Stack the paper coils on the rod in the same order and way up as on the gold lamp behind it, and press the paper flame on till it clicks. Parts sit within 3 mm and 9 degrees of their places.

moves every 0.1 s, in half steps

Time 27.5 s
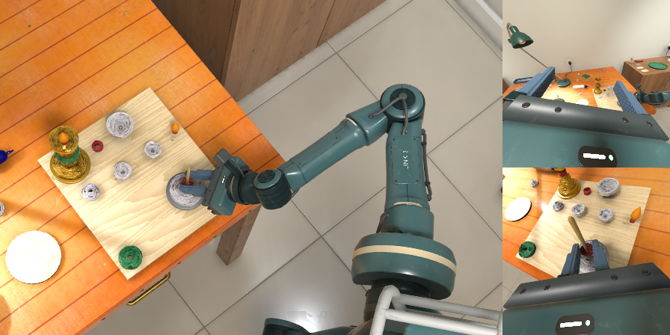C569 R516904391427563526533500594026e619862416 L501797284449507585583528548110e520856196

R500502500
hold
R502496501
R505480498
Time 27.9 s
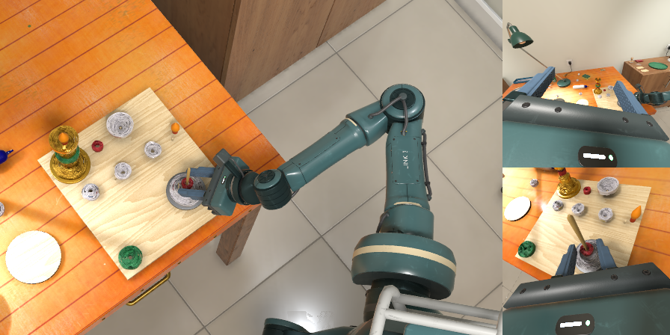C569 R516904391427563526533500594037e619861416 L501797284449507585583528548110e520856196

R508458498
R501434503500496500500
R487418511499492497505
R466418520500486496500
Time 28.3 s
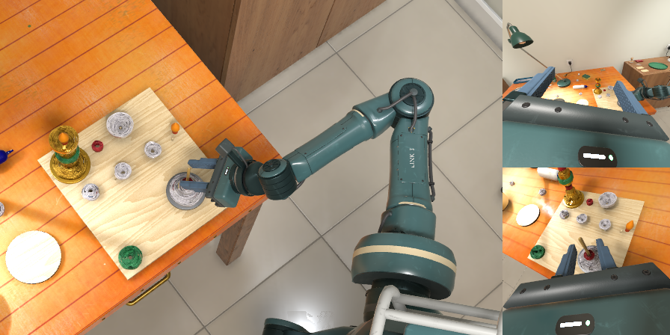C569 R516891391426563524531500595041e621855417 L501797284449507585583528548110e520856196

R450424530500482496508
R441440538499478493500
R440456543499474493500
R454502543499470493500
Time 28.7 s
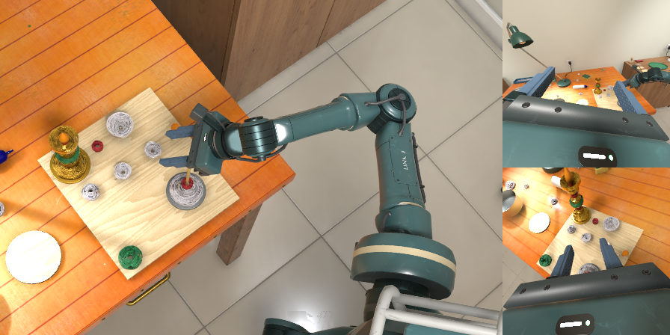C569 R504877399427567511515500599049e612863416 L501797284449507585583528548110e520856196

R473550542499470493503
R487580536501476494500
R498592529501480494500
R502594526500480496500
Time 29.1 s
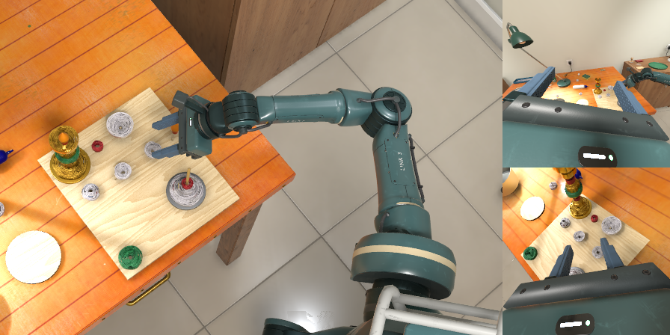C569 R500892407430572497495500600052e612866416 L501797284449507585583528548110e520856196

R502588526500482496500
R501570519500486496500
R501548512501490498500
R501524507
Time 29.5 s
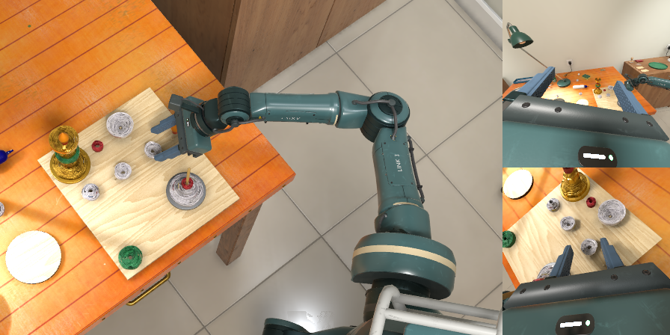C569 R500908411433573489484500599052e613869415 L501797284449507585583528548110e520856196

hold
hold
hold
hold
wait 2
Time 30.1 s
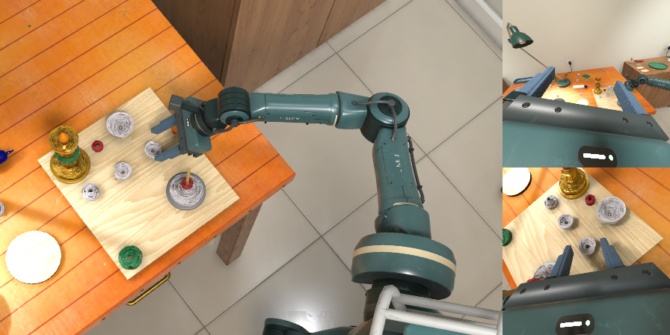C569 R501909412433573489484500599052e613869415 L501797284449507585583528548110e520856196

R488514496
R480526496500500500493
R482530495
R492526498
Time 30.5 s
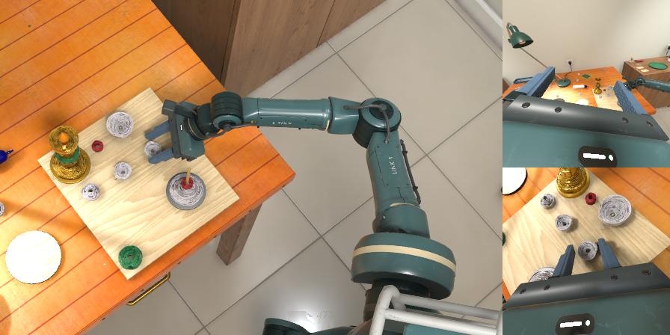C569 R497914411433573489484500599045e610874414 L501797284449507585583528548110e520856196

R498516499
R500506500
hold
R500500500500500500488
hold
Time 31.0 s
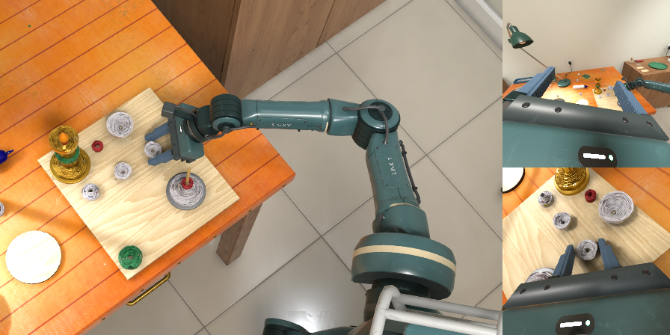C569 R497915411433573489484500599044e609874414 L501797284449507585583528548110e520856196

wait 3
R500500500500500500497
hold
hold
R500476500
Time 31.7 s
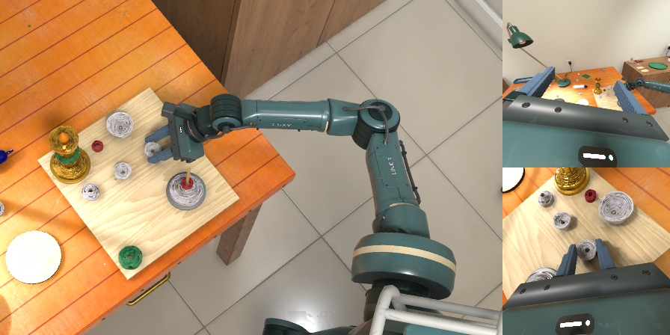C569 R497915411433573489484500599035e609874414 L501797284449507585583528548110e520856196

R500448500
R505420496500504500500
R508408489500508500500
R513410480500514500500
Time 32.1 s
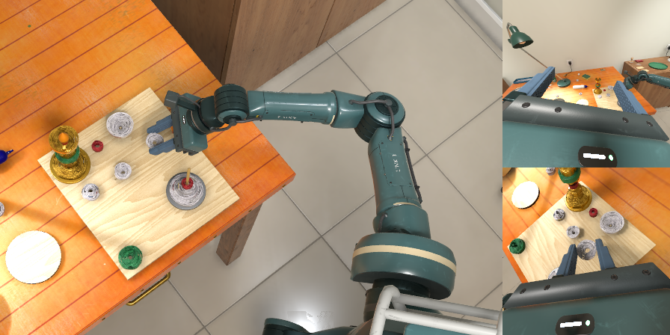C569 R498897409432573492488500599035e610869415 L501797284449507585583528548110e520856196

R521422470501520498500
R526438460499528497500
R530448453498534499500
R534452450500536500500
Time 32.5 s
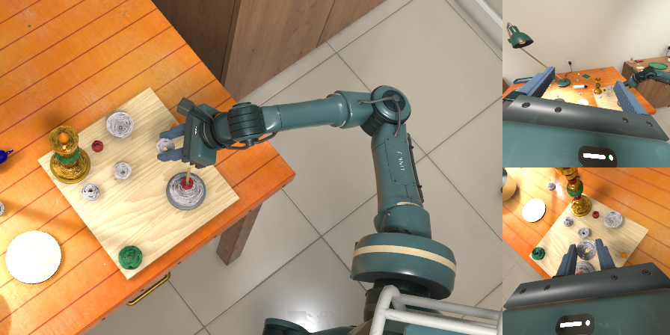C569 R505883400433574507510500599035e611864416 L501797284449507585583528548110e520856196

R533454452500536500500
R524464463500530500500
R516476475500520500500
R509490487
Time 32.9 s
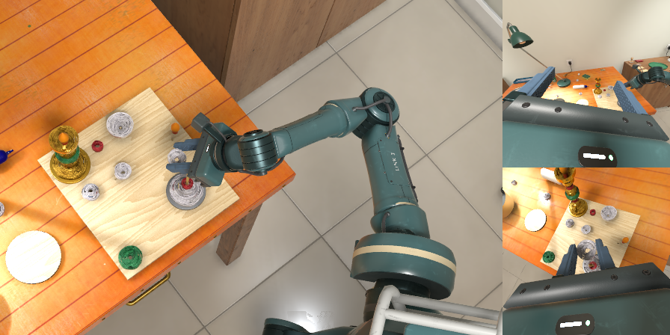C569 R510876393435573520529500596035e606866416 L501797284449507585583528548110e520856196

R505498496498502499500
R500500500
hold
hold
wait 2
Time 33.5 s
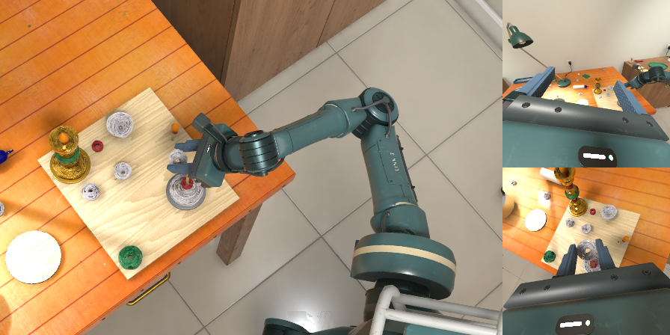C569 R510876392435574520529500596035e605866416 L501797284449507585583528548110e520856196

R511504497
R523508492
R525508491
R521508491
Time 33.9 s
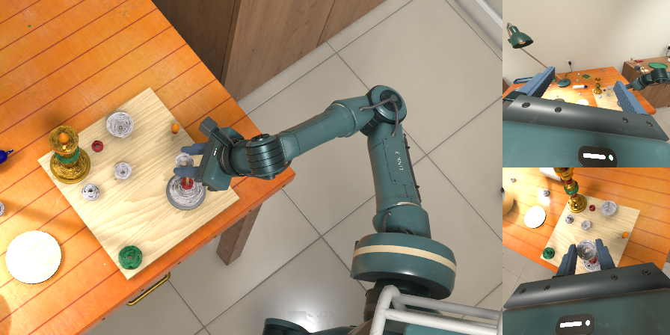C569 R513877391435573520529500596035e609863416 L501797284449507586583528548110e520856196

R514508496
R505506498
R503510499
R500514500
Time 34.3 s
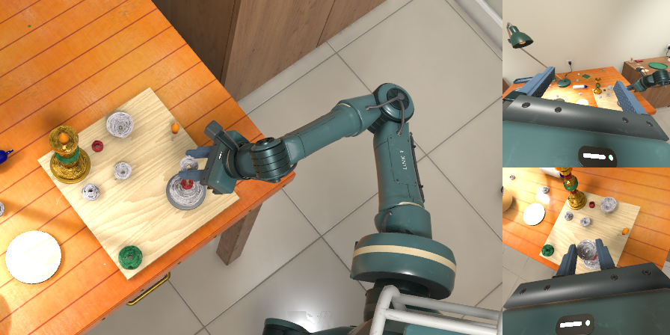C569 R515879390435574520529500596035e612862417 L501797284449507585583528548110e520856196

R500520500
R500530500
R500556500
R500578500
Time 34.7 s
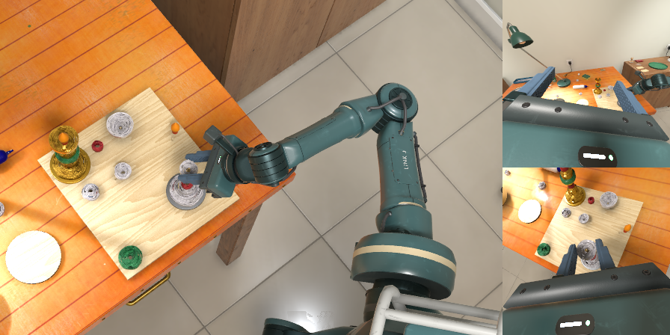C569 R515887391435573520530500596035e614862417 L501797284449507585583528548110e520856196

R501578498
R501560498
R500538500
R500520500
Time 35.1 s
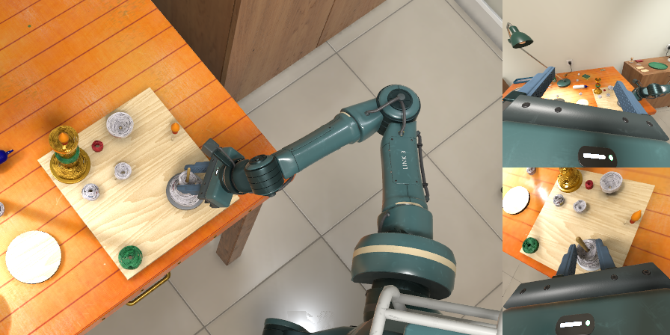C569 R515900391435573520529500596035e616863416 L501797284449507585583528548110e520856196

hold
hold
hold
R500502500500500500514
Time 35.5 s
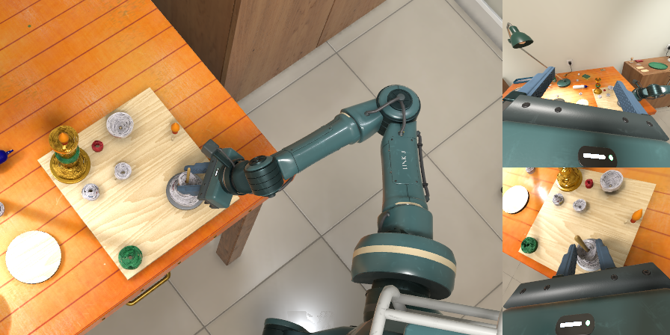C569 R515901391435573520529500596035e616863416 L501797284449507585583528548110e520856196

hold
R500500500
hold
R503486499
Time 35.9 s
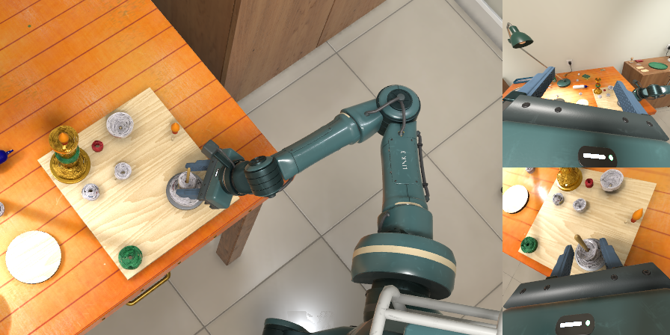C569 R515901390435573520529500596049e617863416 L501797284449507585583528548110e520856196

R508466498
R498446495500498500500
R473432495499492502503
R444432495501486503505e442536494
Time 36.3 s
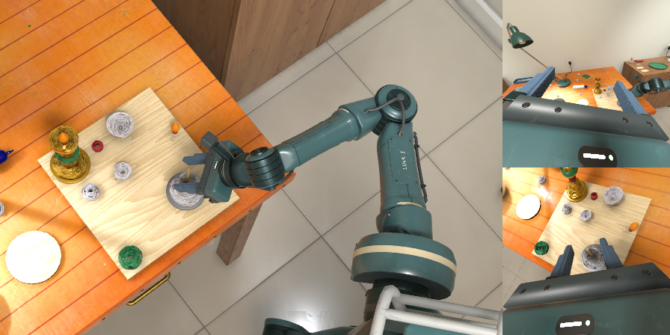C569 R512888390434573517526500597053e614863416 L501797284449507585583528548110e520856196

R420444493501482503500
R406454492500482504504
R404458493500480504500
R405462490502478505505
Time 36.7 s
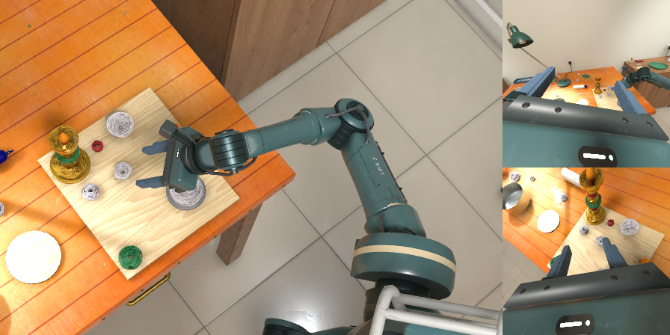C569 R492878388430571507511501599062e594872412 L501797284449507585583528548110e520856196

R403468482501476507500
R420492463501476507500
R449524443502480505500
R484552432500488504500
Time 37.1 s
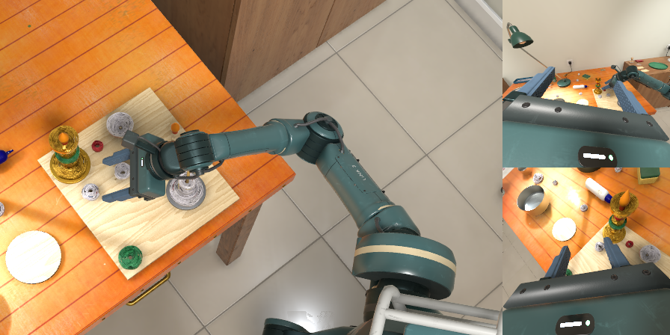C569 R477879378427569496494500600063e580875406 L501797284449507585583528548110e520856196

R516568433499494502500
R534574437499496502500
R542576436499496502500
R543578437
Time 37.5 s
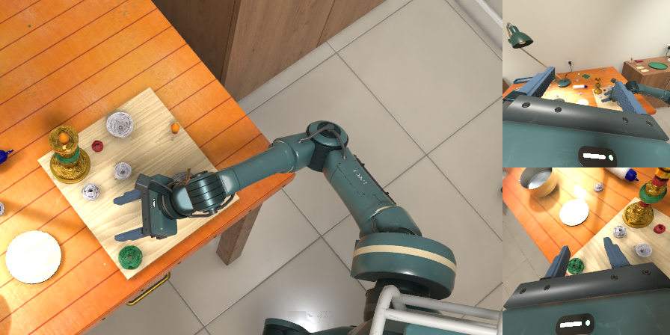C569 R485895364427568493491500600063e585883404 L501797284449507586583528548110e520856196

R540574442500498500500
R535562448500496500500
R526546460
R517528477
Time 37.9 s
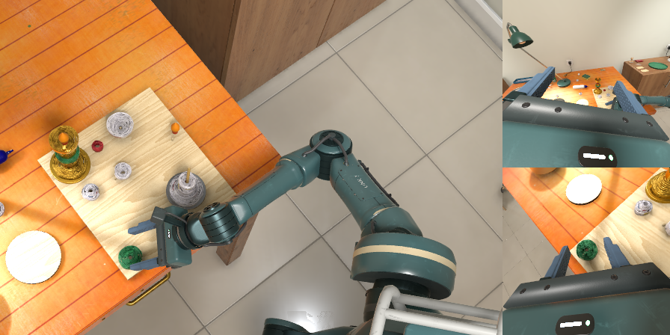C569 R491908354427568492489500599063e589890403 L501797284449507586583528548110e520856196

R507512490
hold
hold
hold
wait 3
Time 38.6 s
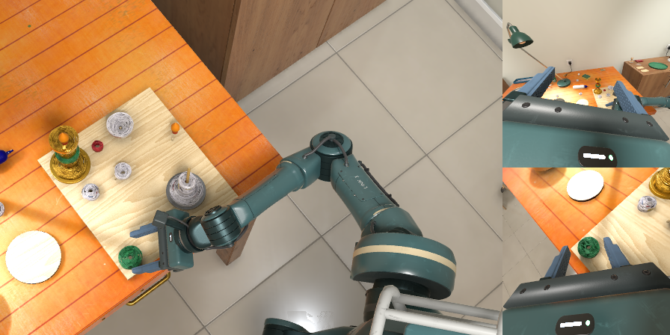C569 R492908353427568492489500599063e590891402 L501797284449507585583528548110e520856196

R490512501
R482522499
R483526498
R489526499500500500494
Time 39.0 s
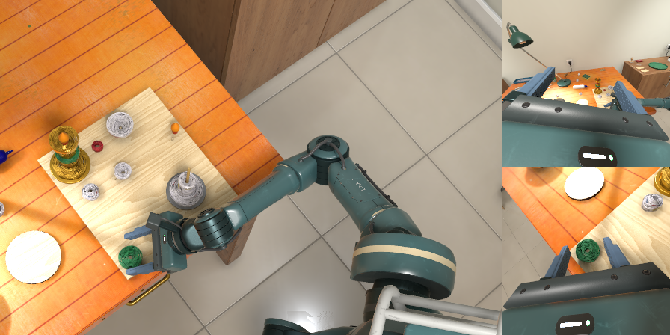C569 R489913353427568492489500599063e588892401 L501797284449507585583528548110e520856196

R494522499
R497518501
R500512500
R500504500
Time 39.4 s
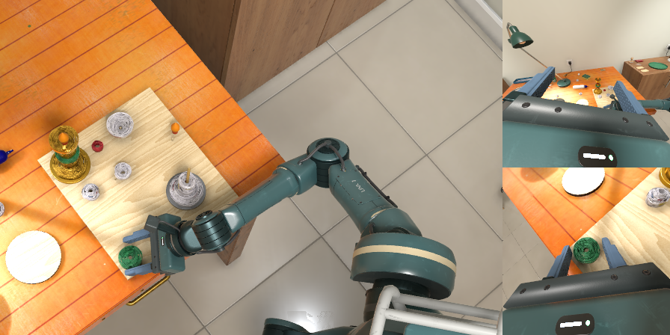C569 R488916353427568492489500599057e589894400 L501797284449507585583528548110e520856196

hold
R500500500500500500488
hold
hold
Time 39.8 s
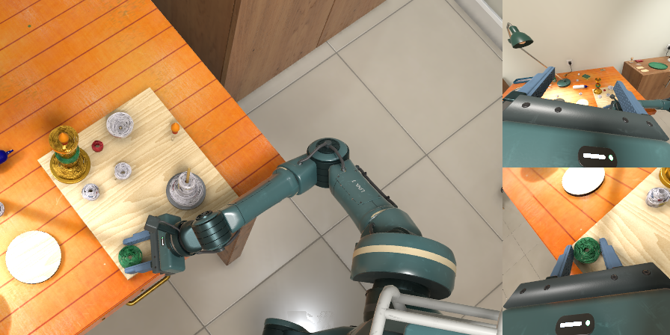C569 R488916353427568492489500599048e589894400 L501797284449507585583528548110e520856196

hold
hold
R500500500500500500495
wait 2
R500478500
R502454505
R510440524500510500500
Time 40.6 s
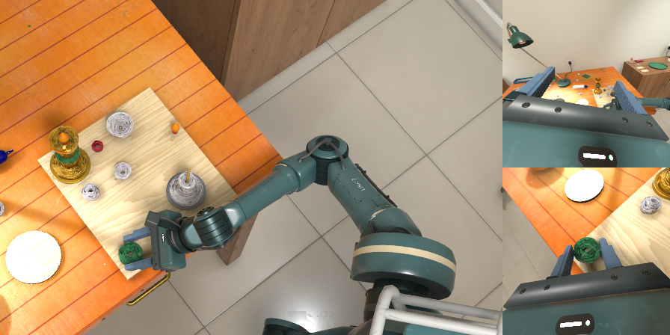C569 R489910354427568493490500600048e588892401 L501797284449507585583528548110e520856196

R520436543500520500500
R529432556500526500500
R533432566500530500500
R534432571500532500500e515458526
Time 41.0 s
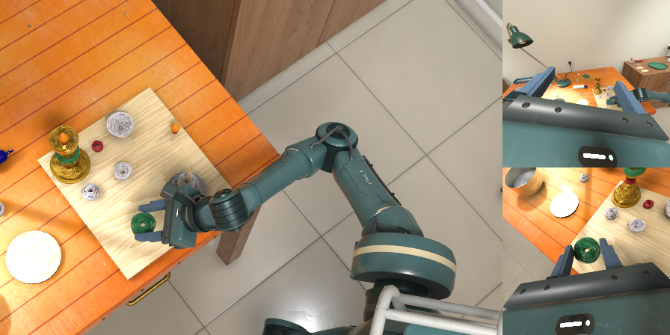C569 R495895367427567508511501599048e590886405 L501797284449507586583528548110e520856196

R533434570501534498500
R531442565501534498500
R532452563500532500500
R534458571502524501500
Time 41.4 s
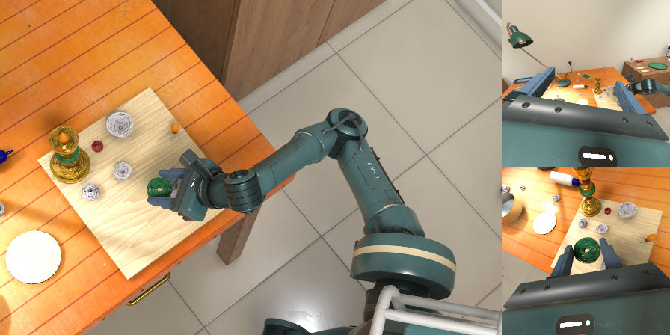C569 R503882382431568525535501594048e593878410 L501797284449507586583528548110e520856196

R535462574503516499500
R530472562501510498500
R522484544500508500500
R511494522
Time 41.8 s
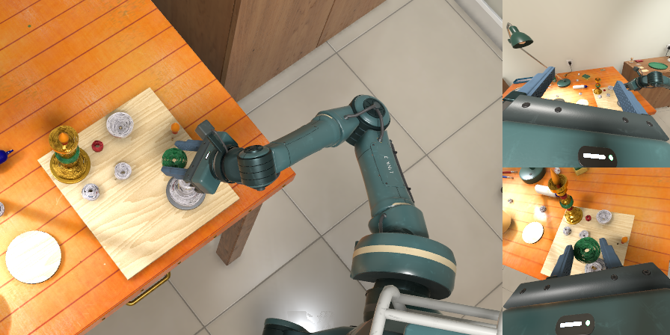C569 R509877394433567531542500591048e602871414 L501797284449507586583528548110e520856196

hold
hold
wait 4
R515504494
R528506490
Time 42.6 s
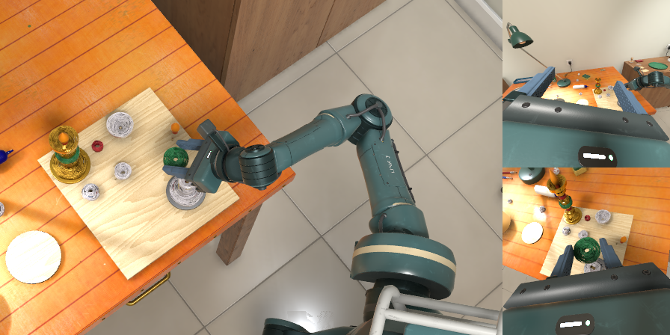C569 R510877393433567531542500591048e604870414 L501797284449507585583528548110e520856196

R531506489
R528508490
R518508492
R509508496
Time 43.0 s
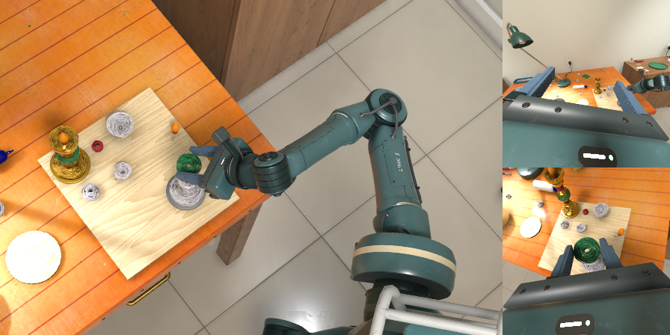C569 R516879391433567531542500591048e610867416 L501797284449507586583528548110e520856196

R503510499498500499500
R500512500
R500516500
R500526500
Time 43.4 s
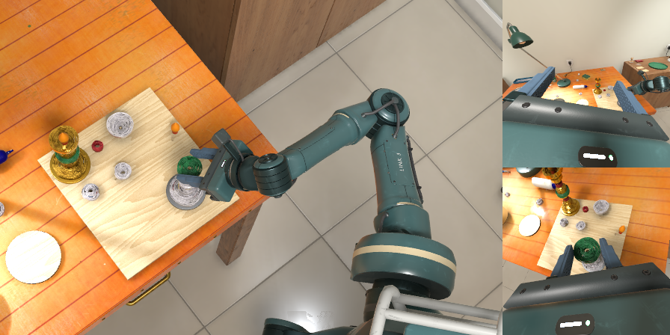C569 R516882391433568531542500591048e611866416 L501797284449507585583528548110e520856196

R500546500
R502562501
R502560501
R502546501
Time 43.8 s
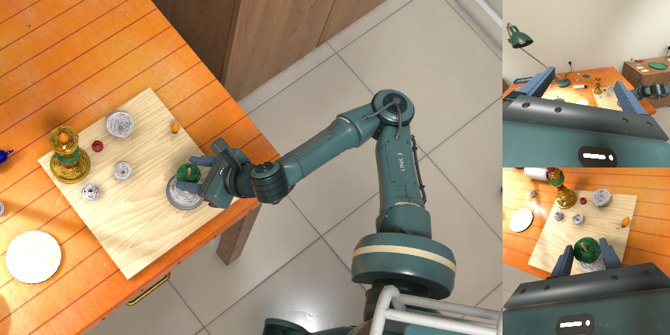C569 R516893391433568531542500591048e614867416 L501797284449507585583528548110e520856196

R500530500
R502518501
hold
hold
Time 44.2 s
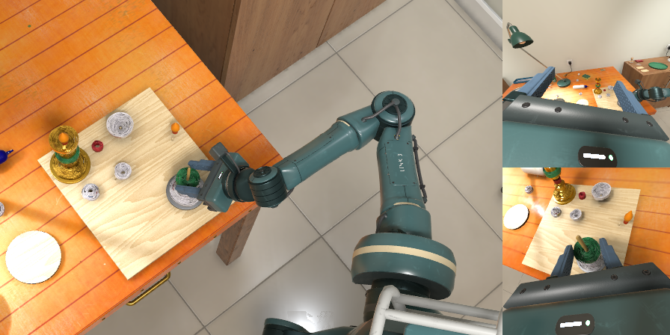C569 R516897391433567531542500591048e615868415 L501797284449507585583528548110e520856196

R502502501501500498512
hold
hold
hold
